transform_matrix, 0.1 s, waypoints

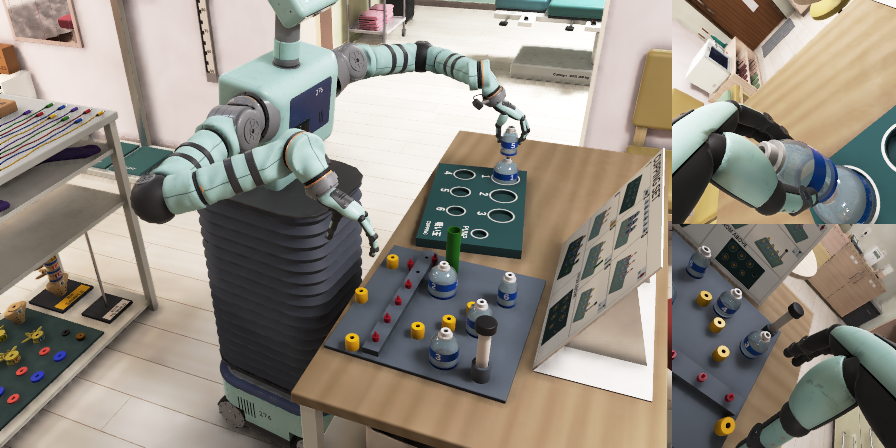R 428 -366 232, 0 0 -100, 100 0 0, 81, tips 13 -10 103, 18 89 104, 3 90 105. L 503 383 153, 1 0 -100, -94 -33 -1, 39, tips 13 -12 105, 20 -63 106, 5 -63 105. Base. Camera 955 -1255 925, -45 72 -53, 86 51 -3
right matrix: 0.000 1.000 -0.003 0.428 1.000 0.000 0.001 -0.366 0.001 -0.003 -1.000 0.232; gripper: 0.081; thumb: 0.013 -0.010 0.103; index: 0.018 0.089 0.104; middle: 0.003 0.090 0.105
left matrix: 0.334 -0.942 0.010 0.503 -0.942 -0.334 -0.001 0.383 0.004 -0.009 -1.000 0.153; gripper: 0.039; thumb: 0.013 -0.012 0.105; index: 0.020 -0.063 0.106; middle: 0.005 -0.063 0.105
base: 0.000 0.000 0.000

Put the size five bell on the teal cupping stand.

right matrix: 0.000 1.000 -0.003 0.428 1.000 0.000 0.002 -0.365 0.002 -0.003 -1.000 0.232
left matrix: 0.336 -0.942 0.003 0.444 -0.942 -0.336 -0.008 0.299 0.009 0.000 -1.000 0.145; gripper: 0.025; thumb: 0.014 -0.027 0.102; index: 0.019 -0.056 0.105; middle: 0.005 -0.056 0.103
